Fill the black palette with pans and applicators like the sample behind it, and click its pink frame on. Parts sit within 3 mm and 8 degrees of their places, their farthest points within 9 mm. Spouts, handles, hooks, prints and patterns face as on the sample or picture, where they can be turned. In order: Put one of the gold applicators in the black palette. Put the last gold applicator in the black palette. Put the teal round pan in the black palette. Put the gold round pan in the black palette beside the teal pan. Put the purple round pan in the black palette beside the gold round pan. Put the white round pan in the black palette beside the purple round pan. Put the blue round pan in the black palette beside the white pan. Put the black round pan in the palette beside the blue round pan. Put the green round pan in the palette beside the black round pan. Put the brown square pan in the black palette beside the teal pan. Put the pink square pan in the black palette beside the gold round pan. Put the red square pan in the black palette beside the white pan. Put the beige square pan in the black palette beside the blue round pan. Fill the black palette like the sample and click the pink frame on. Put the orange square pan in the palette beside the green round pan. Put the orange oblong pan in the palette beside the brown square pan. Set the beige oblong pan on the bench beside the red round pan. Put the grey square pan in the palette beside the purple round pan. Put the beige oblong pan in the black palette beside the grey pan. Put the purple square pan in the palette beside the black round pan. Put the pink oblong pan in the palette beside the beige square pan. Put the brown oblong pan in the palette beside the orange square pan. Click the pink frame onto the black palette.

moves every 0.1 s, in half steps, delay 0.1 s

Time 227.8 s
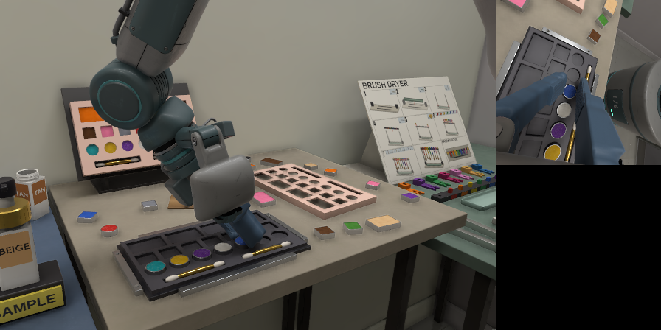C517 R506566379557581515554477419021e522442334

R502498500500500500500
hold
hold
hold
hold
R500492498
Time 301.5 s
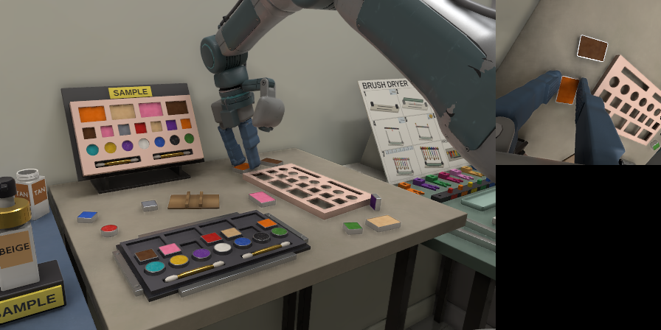C517 R506569469527596506578482440030e529476383

hold
hold
R501490496
R501480494
R496470484500502500500
R488466468
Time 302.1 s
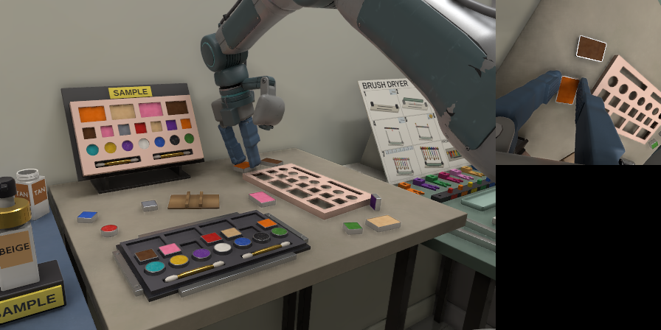C517 R507568468527596506578482440030e529475383

R479466437500506500500
R471472410500510500500
R466482399500512500500
R463492398498510500500
R463496398498510500500
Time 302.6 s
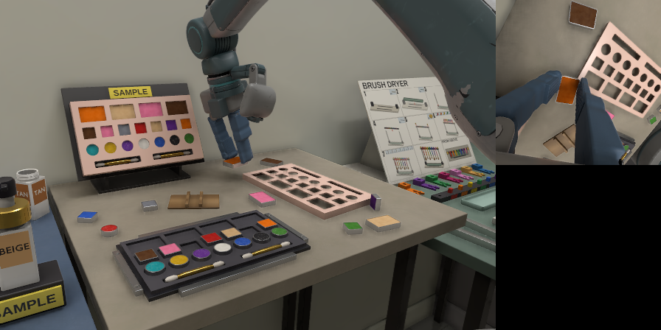C517 R501561453527596505574482436030e528463372

R465496397498512500500
R465496397498512500500
R465498397498512500500
R463498398498510500500
R465498397498510500500
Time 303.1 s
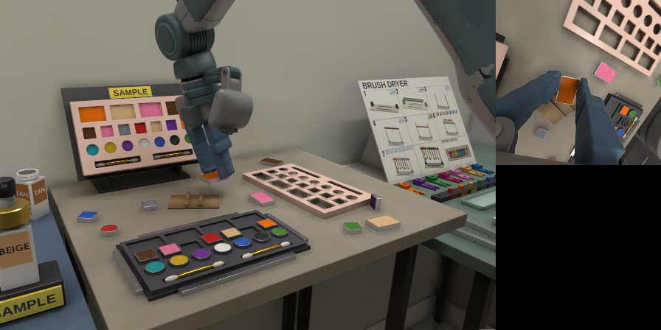C517 R492561427527596502568482429030e525453359

R465496397498512500500
R465496397498512500500
R463498398498512500500
R463500398498510500500
R466504399498510500500
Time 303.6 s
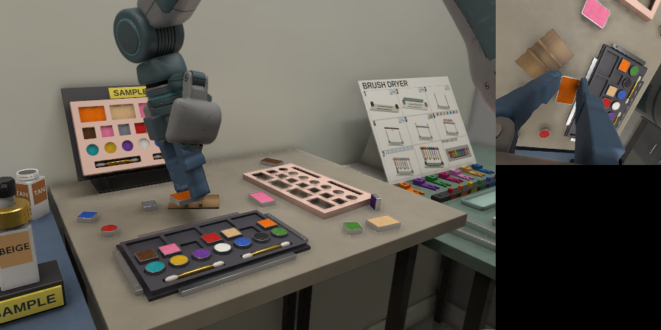C517 R483561401527596499561482423030e523447346

R466508401500510500500
R471510414500510500500
R476510432498508500500
R485508454
R492506473498504500500
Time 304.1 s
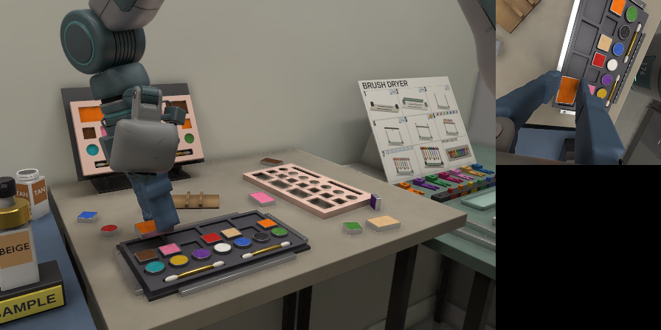C517 R475563379528596497554482418029e520444337

R497500486
hold
hold
R502498500
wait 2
R502502501
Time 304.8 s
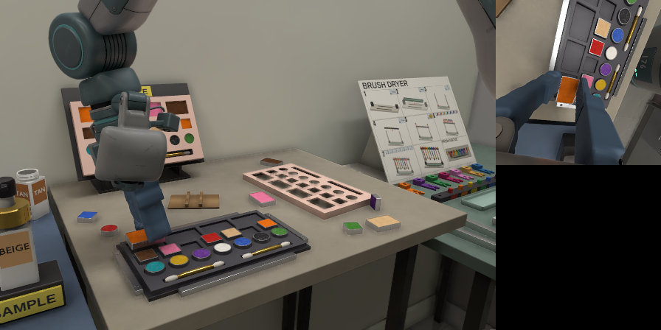C517 R473564375527596496553481417029e519444336

R500506502
R500508502
R500506500
R502504500
R502502500
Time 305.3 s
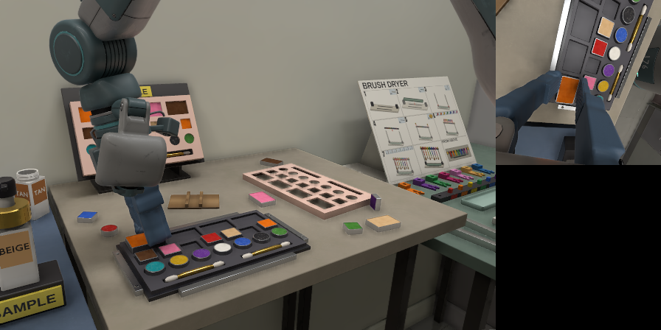C517 R473566376527596496553481417029e518445337

R502502500
hold
hold
hold
R501496498500500500510
R501496498500500500504
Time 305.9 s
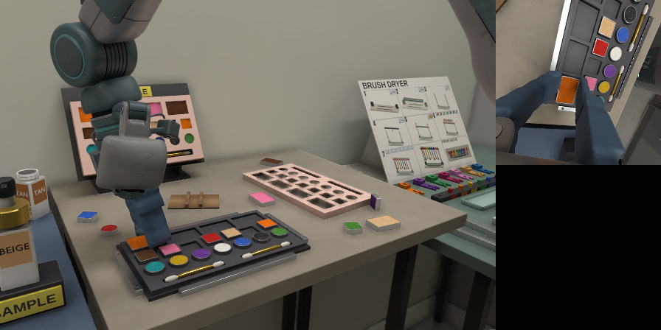C517 R473567376527596496553481417029e518445337

hold
R502492500
R504484499500500500503
R517474502
R534468506500502500500
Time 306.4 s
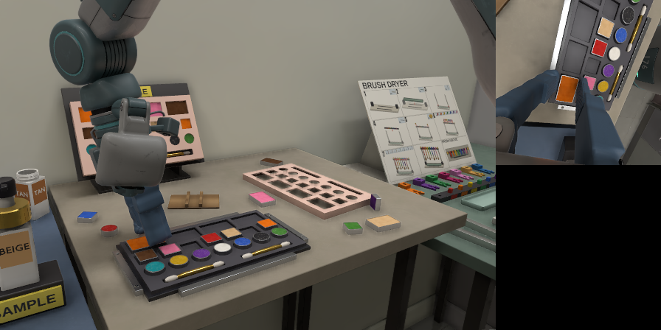C517 R473566376527596496553481417033e519445337

R567474515500504502500
R594486523
R611494527500504500500
R611498527
R611498527501504498500
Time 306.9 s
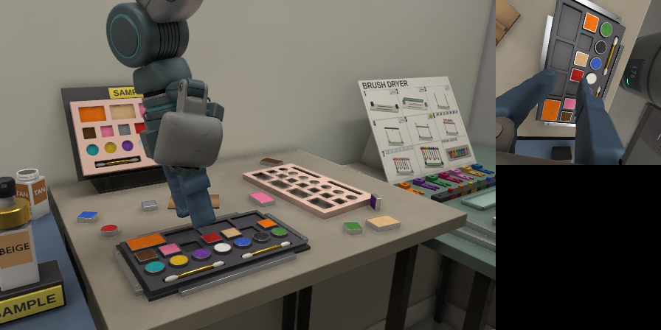C517 R491561380526596495551482416037e531439335

R611498525501504498500
R611498525501504498500
R611498525500504500500
R611498527500504500500
R613498527501504498500
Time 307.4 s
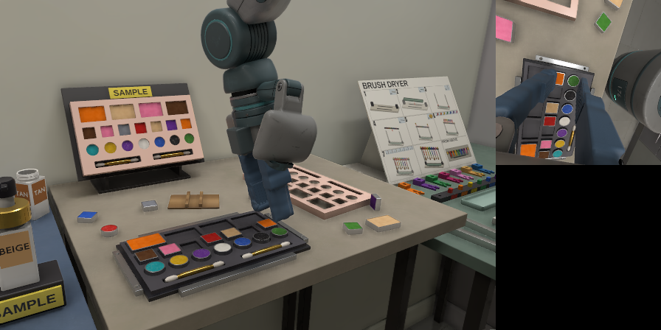C517 R519561387526596494548482414037e544434335

R611498527501504498500
R611500525501504498500
R611506527501504498500
R609512526
R593514521501502498500
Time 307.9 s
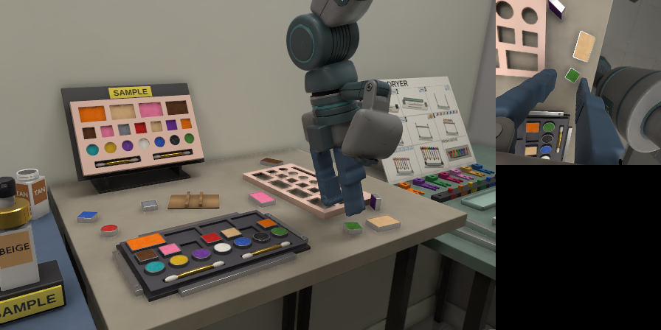C517 R547562394526596493544482412037e555432336

R576510517501502498500
R552506510501502498500
R530504507
R513502501
hold
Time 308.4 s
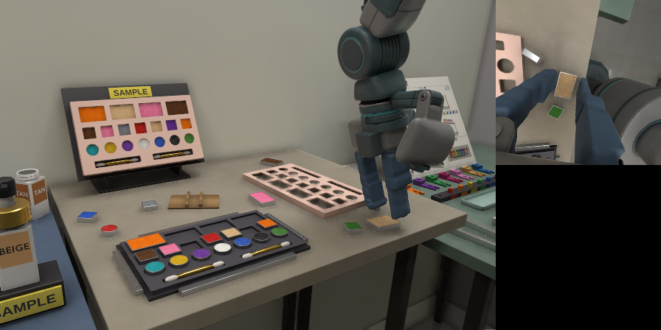C517 R564565399526596493543482412037e560433339

R501498498
hold
hold
R500506500
R498512500
R498514500
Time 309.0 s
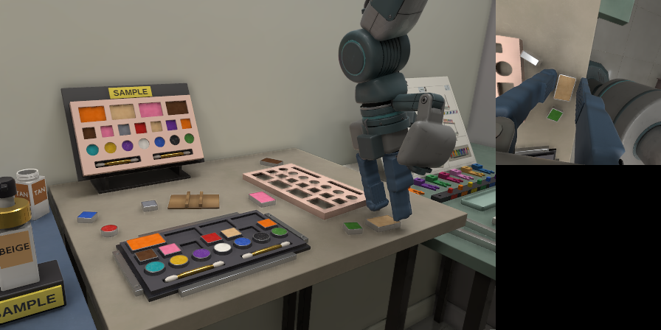C517 R564566399526596493543482412037e560433340

R500510500500498500500
R500506498
R500502498
hold
R501498498
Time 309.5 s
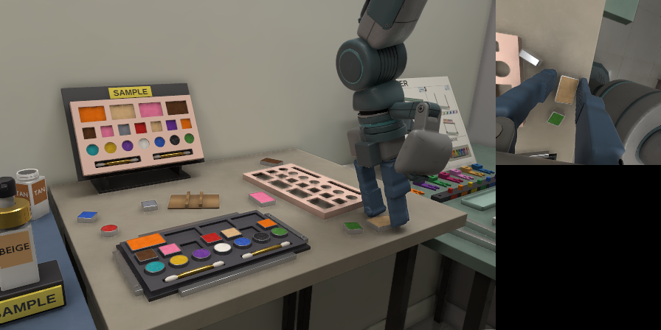C517 R564568399527596493544482412037e559434342

R501498498500500500489
hold
hold
hold
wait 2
R501498498500500500495
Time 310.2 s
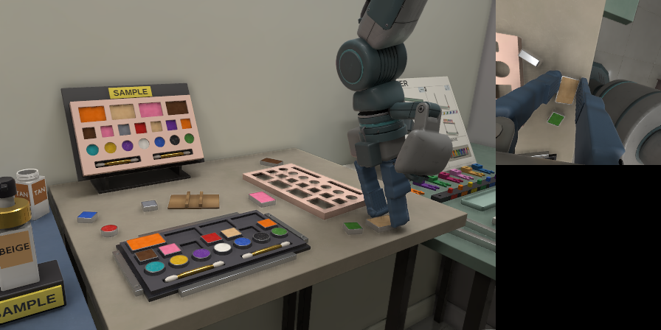C517 R564568399527596493544481412030e559434342

hold
hold
R500490498
R497482497
R486472493
R469468491
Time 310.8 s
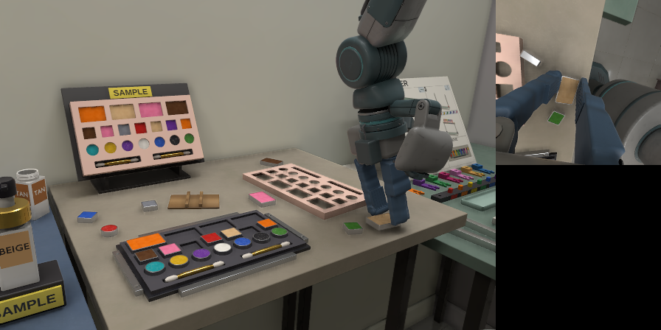C517 R564567399527596493544481412029e559434341

R435468487500496500500
R409474480
R394484478500494500500
R392494476
R392500476499494502500
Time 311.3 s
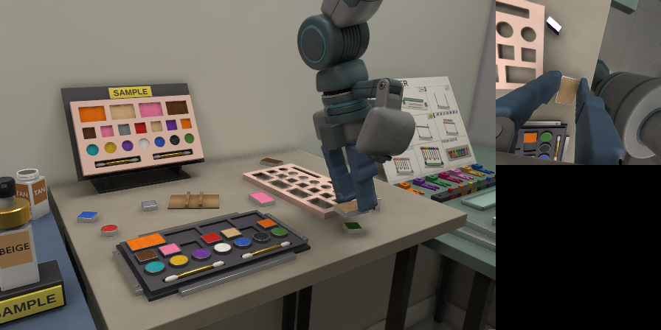C517 R547561396528596494546481413029e554433336

R392498476
R392498476499494502500
R392498476
R392500476500496502500
R392500476500494502500
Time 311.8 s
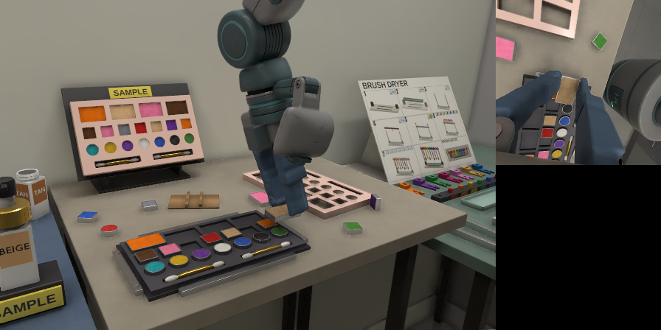C517 R519561391528596495550481415029e543435337

R392504476499494502500
R394510478499496502500
R409512480499496502500
R426510485500496502500
R452508489
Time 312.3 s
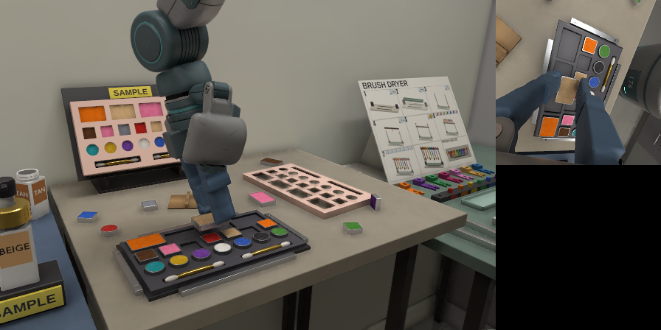C517 R493563385528596496553481418029e530440338

R471506492
R487502497
hold
hold
hold
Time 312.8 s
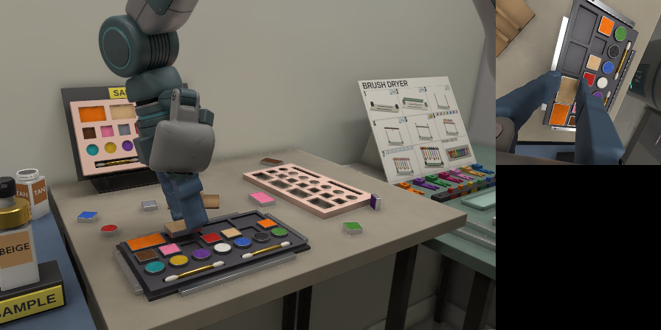C517 R485564384528596496554481418029e525442339

hold
R501502498
R501506498
R501510498
R501510498
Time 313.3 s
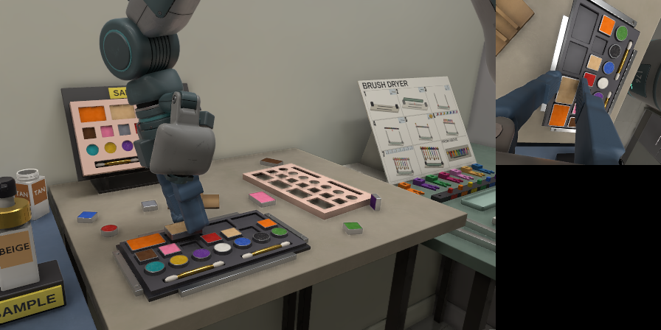C517 R485565384528596496554481418029e525442339

R501508498
R502504500
hold
hold
hold
R501490498
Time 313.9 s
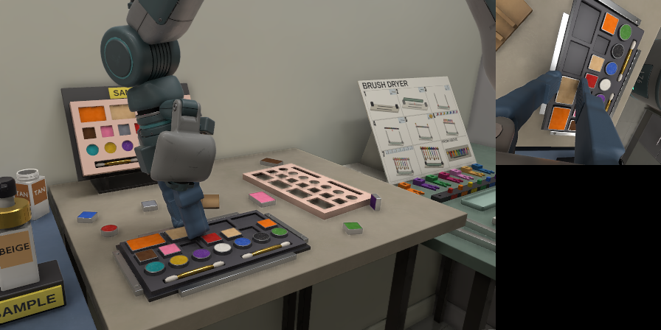C517 R485567384528596496554481418029e524443340

R496484501
R476488518
R452498538
R431508555
R426510559
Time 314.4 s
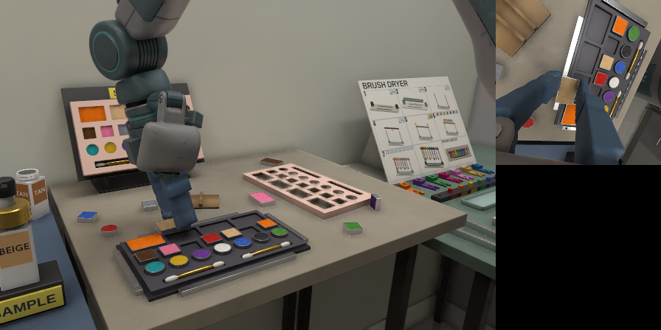C517 R479566389528596496554481418030e521445342

R450510539
R481508515
R502504500
R503502497
hold
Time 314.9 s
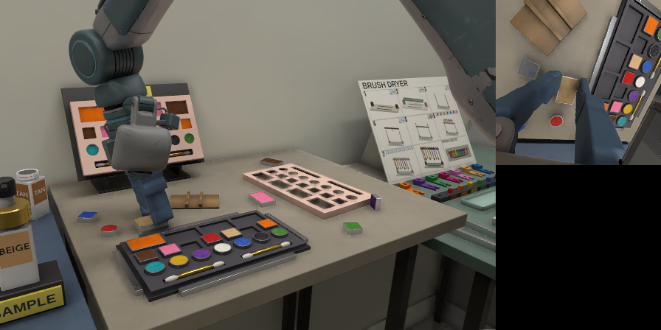C517 R470568396527596496554481418029e514453348

hold
hold
R501498498500500500510
R501498498500500500505
hold
hold
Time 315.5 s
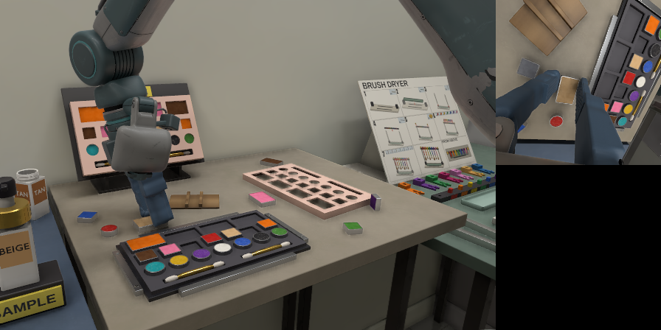C517 R470569396527596496554481418038e514453348

hold
R501492498
R500484502
R495474524498508499500
R487472548493516496495
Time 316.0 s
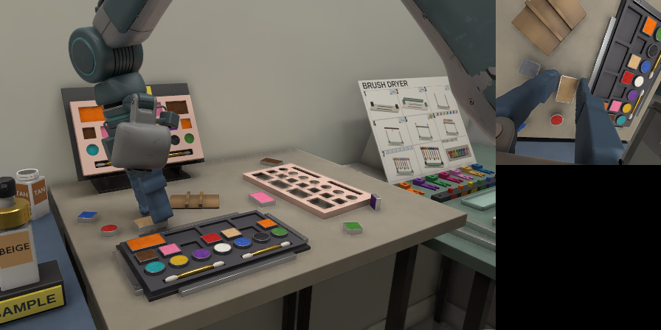C517 R470567396528596496554481418034e514453347

R480484571488524495500
R479498575488524495500
R487504550493516496500
R496500517498506499500
hold
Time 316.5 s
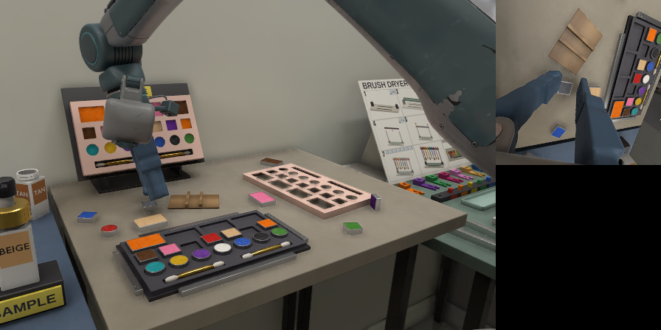C517 R466565411530594484539472412029e510465360

hold
hold
hold
R500502500
R500506502500498500500
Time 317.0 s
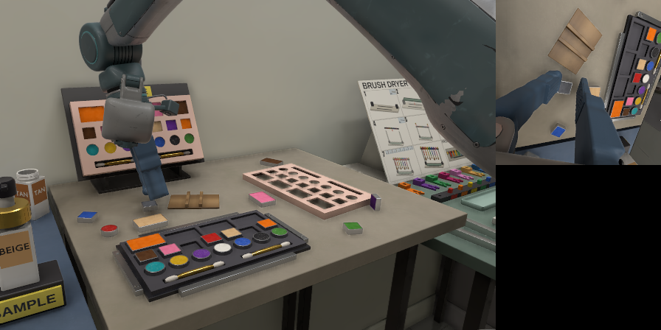C517 R466565411530594484539473412029e510465360

R499510504
R499510504500498500500
R500510502
R502508500
R501506498
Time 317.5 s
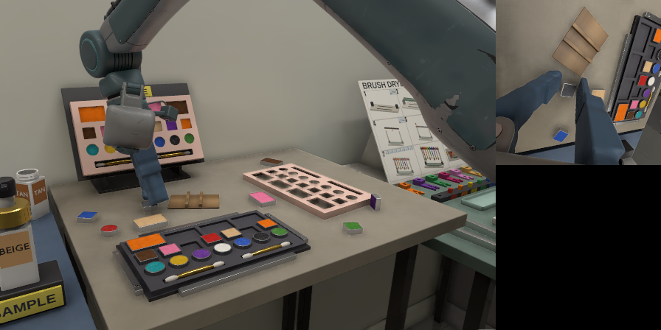C517 R465568412530594484540473413029e509467361

R501504498
hold
hold
R500498498500500500489
hold
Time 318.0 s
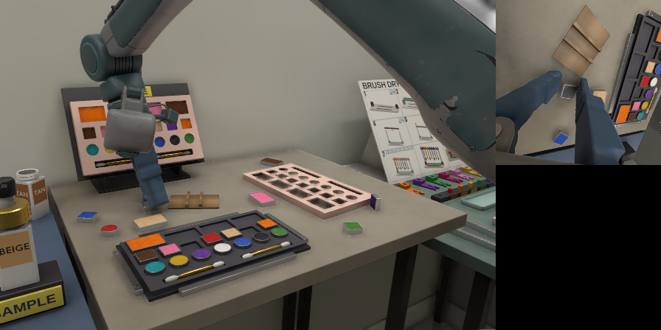C517 R465569412530594484540473413029e508468361

hold
R501496498502500500494
hold
hold
R501498498
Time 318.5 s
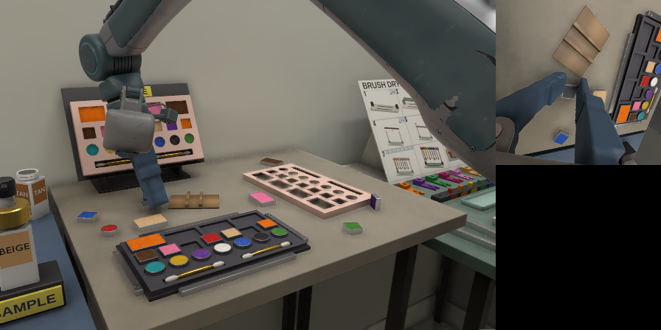C517 R465569412530594485540473412021e508468361

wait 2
R501490498
R501480496
R507470486500498502500
R518466473500496500500
R535466449500494500500
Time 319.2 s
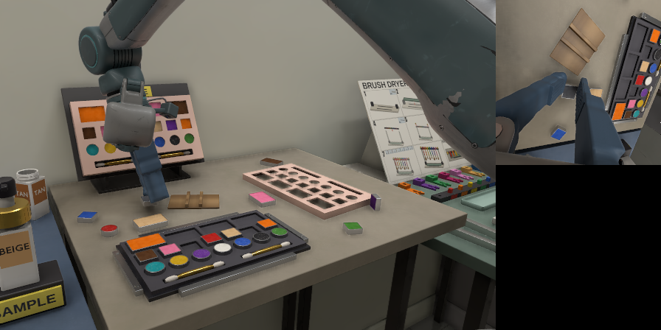C517 R466565411530594485541473413021e509466360

R548472427500492500500
R555482413500490500500
R557492412500490498500
R555504413500492498500
R554510417500492498500
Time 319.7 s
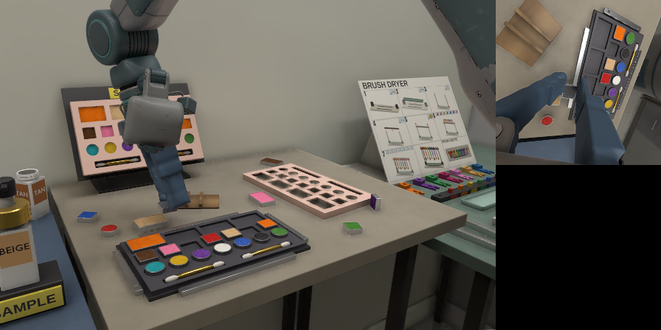C517 R479561392531594488548474416021e518450348

R548510427498492500500
R538508442498494500500
R526506461500496500500
R517504475500498498500
R509502488
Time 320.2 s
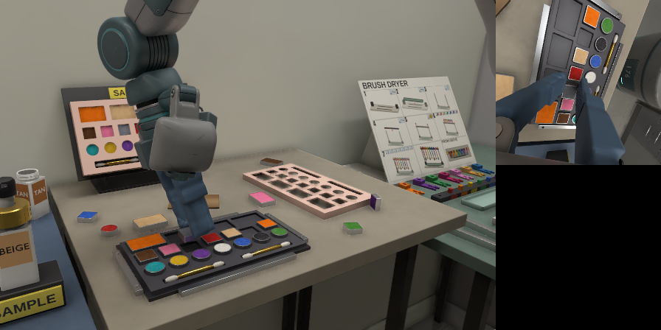C517 R488564377532594490552474419021e525442338

hold
hold
hold
R500500498
R500506498
R500508498
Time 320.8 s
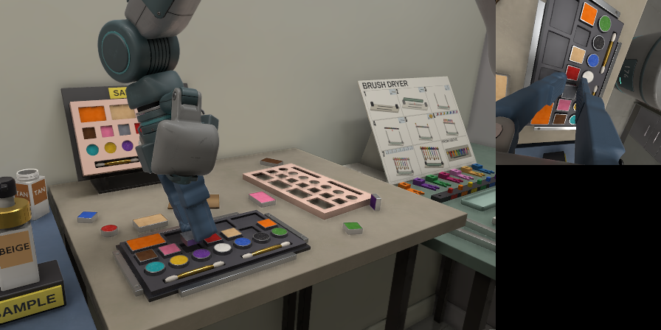C517 R489564376532594489552473419021e525442338

R501508498
R501506498
R501504498
hold
R502498500
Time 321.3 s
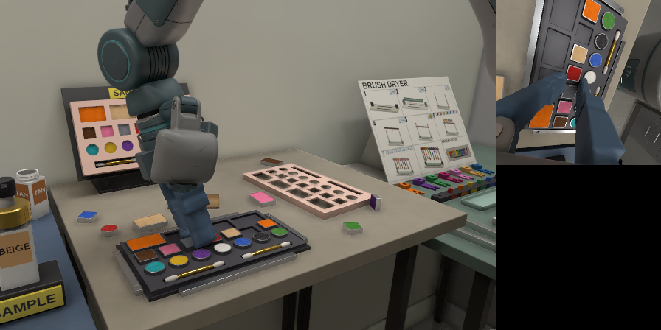C517 R489567376533594489552473419021e524443338

R502498500
hold
R501498498500500500510
R501498498500500500504
R501496498
R500490500
R499484502500500502512
R490474511
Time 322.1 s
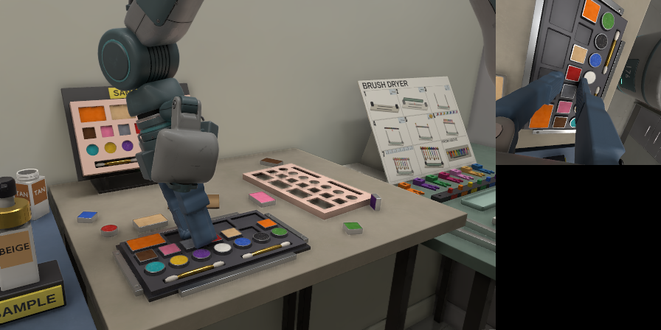C517 R489566376533594489552473419025e524442338

R478470522502500501500
R454484548505498503500
R436502567508498506500
R433512571508500506500
R442510561507500504500
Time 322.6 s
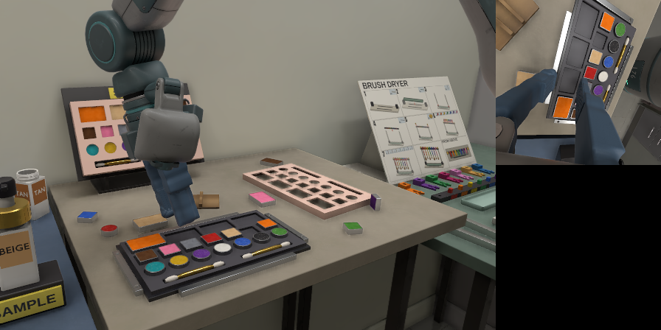C517 R480563385530595492554477419037e521445341

R461506542507500504500
R475504526
R490500511
hold
hold
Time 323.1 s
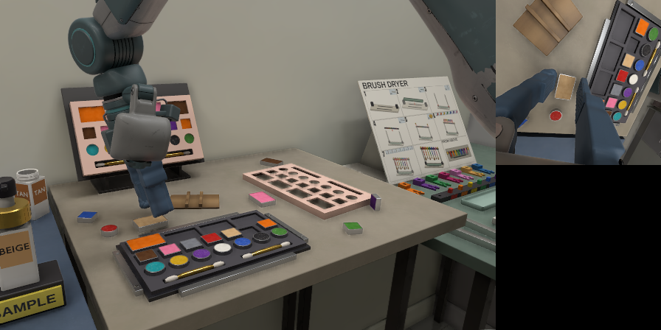C517 R470565395527596496554481418037e515451347

hold
R502506500500496500500
R502514500500494500500
R502516500
R500512500
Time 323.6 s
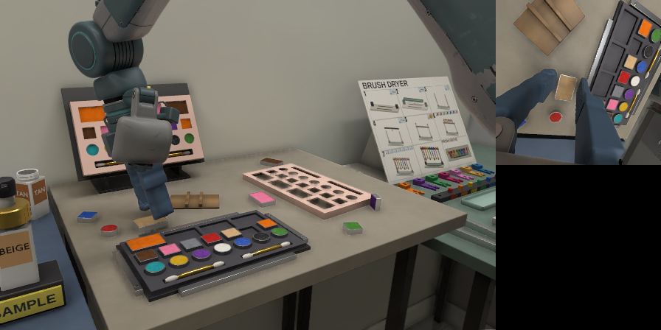C517 R470566395528596497556481419037e515452347

R502506500502498501500
R501504498
hold
hold
R500498500500500500489
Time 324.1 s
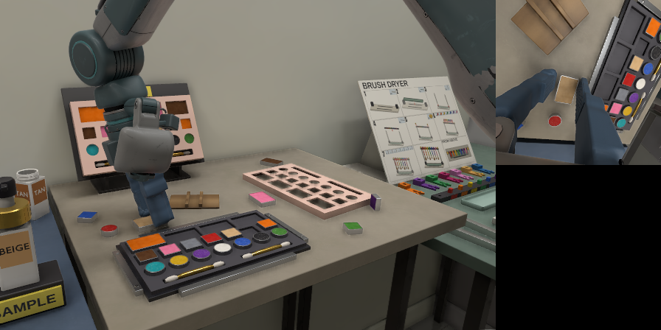C517 R470569395527596498557482420037e514452347

hold
hold
hold
R501498498500500500495
hold
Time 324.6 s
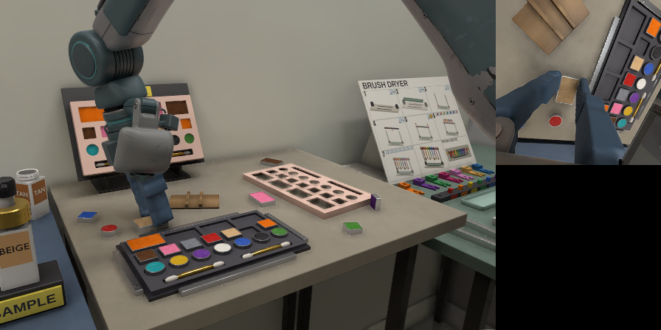C517 R470569396527596498557482420030e514452347

hold
R501488498
R507480494
R526472479500502500500
R550472459500504500500
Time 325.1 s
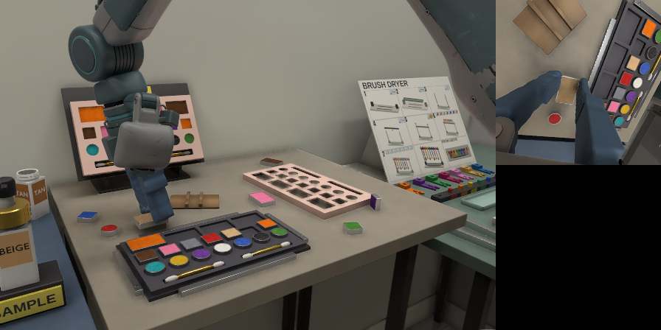C517 R471567395527596498557482420029e515452346

R569482443500506500500
R575494437500506500500
R551502457
R520500481
hold
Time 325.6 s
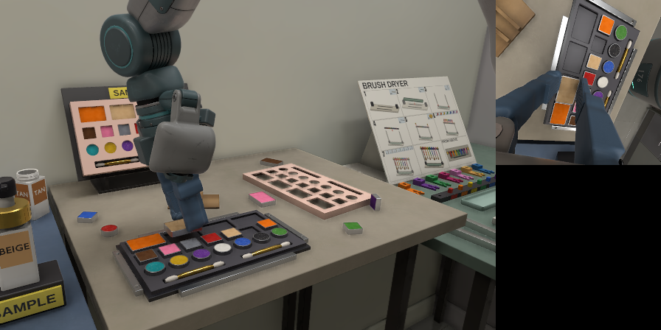C517 R485564383526596497554483418029e526442338

hold
R502500500
R502504500
R502506500
R502508500
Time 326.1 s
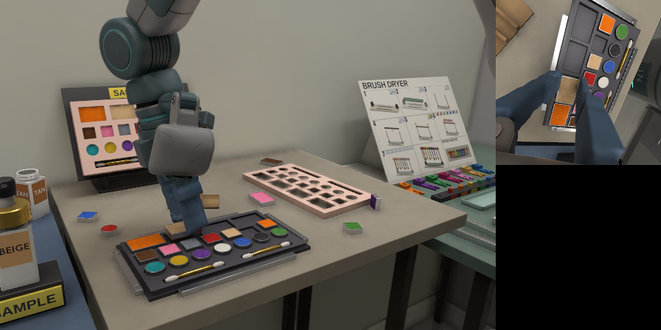C517 R485565383527596497554482418029e525442339

hold
R501502498
R500500498
hold
hold
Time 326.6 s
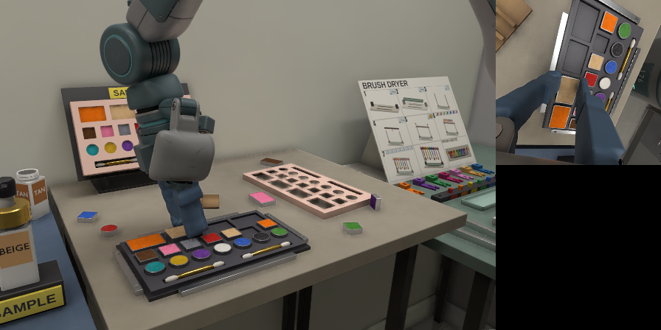C517 R485567383527596497554482418029e525443339

R502498500500500500510
R502498500500500500504
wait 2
R501496498
R501490498
R501484498500502502536
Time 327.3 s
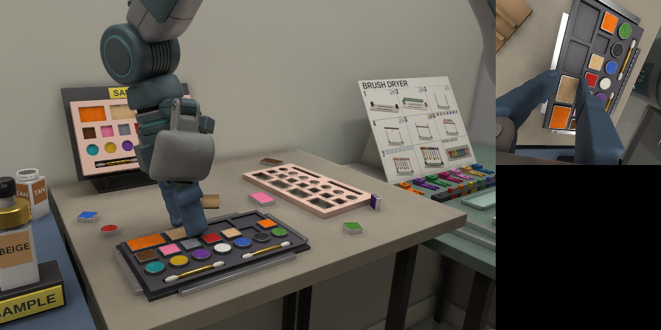C517 R485567383527596497554482418034e525443339

R507476503500506502500
R516472507500512502500
R532478513500524502500
R545490518501534504500
R553498522501540506500
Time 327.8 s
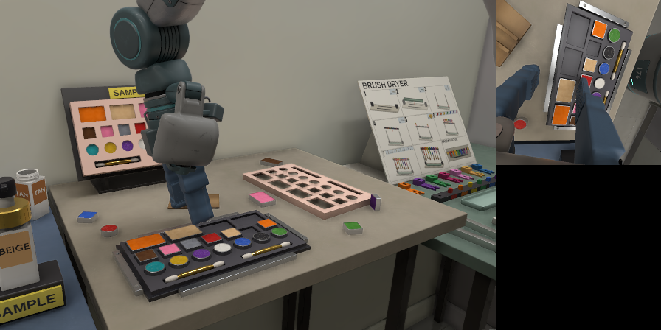C517 R488562385525597495547483413069e529440338

R553498524501540506500
R553496524503540503500
R553498522503540503500
R552498521503540503500
R553498522505540503500
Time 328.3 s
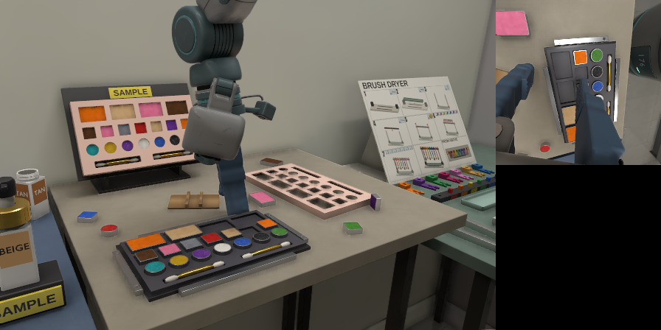C517 R501562391518598488514486402070e537438341

R551496523505542503500
R553498522505542503500
R551498523505540503500
R551498523505540503500
R553498522505540503500
